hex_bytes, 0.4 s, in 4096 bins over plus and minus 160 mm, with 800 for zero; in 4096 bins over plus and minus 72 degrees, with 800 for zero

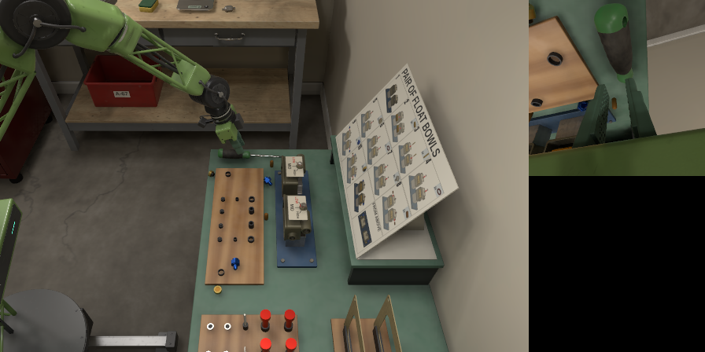R -65 935 947, 34 94 0, 0 0 100, 24. Base. Camera 1866, 1 75 67, 100 -1 0

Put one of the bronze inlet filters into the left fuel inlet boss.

4386CD91E7FC7817F8D3B800800800
